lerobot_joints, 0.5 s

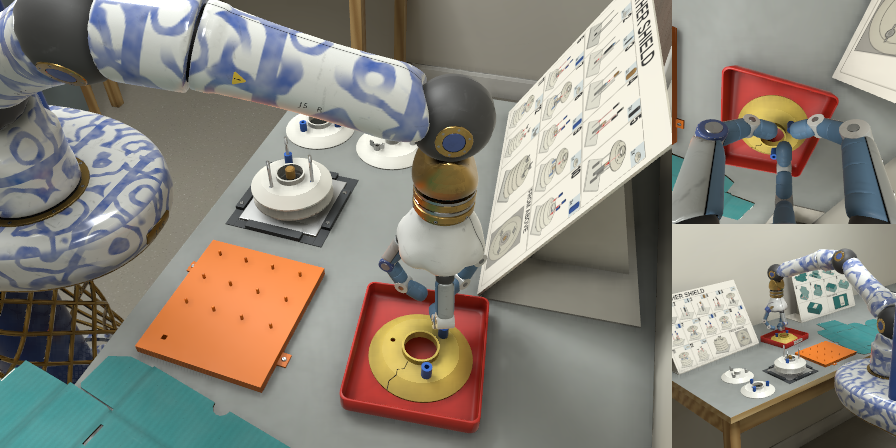R joints 23 58 41 63 -36 71 24, 654 -29 60, -1 0 -100, 99 -14 -1, 17, tips 0 -17 132, 14 8 132, -14 8 132. Torso joints 526. Base. Camera 729 -473 614, -28 67 -69, 94 34 -6
{"j1.pos": 22.6, "j2.pos": 57.9, "j3.pos": 40.8, "j4.pos": 63.2, "j5.pos": -36.0, "j6.pos": 70.8, "j7.pos": 24.0, "grip.pos": 12, "thumb_x.pos": 0.0, "thumb_y.pos": -16.7, "thumb_z.pos": 132.1, "index_x.pos": 14.2, "index_y.pos": 7.9, "index_z.pos": 132.1, "middle_x.pos": -14.3, "middle_y.pos": 8.4, "middle_z.pos": 132.1, "t1.pos": 526.1, "forward.pos": 0.0, "left.pos": 0.0, "turn_left.pos": 0.0}

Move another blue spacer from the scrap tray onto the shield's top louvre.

{"j1.pos": 21.3, "j2.pos": 61.9, "j3.pos": 40.0, "j4.pos": 57.6, "j5.pos": -37.0, "j6.pos": 71.4, "j7.pos": 20.1, "grip.pos": 12, "thumb_x.pos": 0.0, "thumb_y.pos": -16.8, "thumb_z.pos": 132.1, "index_x.pos": 13.8, "index_y.pos": 7.1, "index_z.pos": 132.5, "middle_x.pos": -14.4, "middle_y.pos": 8.5, "middle_z.pos": 132.0, "t1.pos": 526.1, "forward.pos": 0.0, "left.pos": -0.1, "turn_left.pos": 0.0}
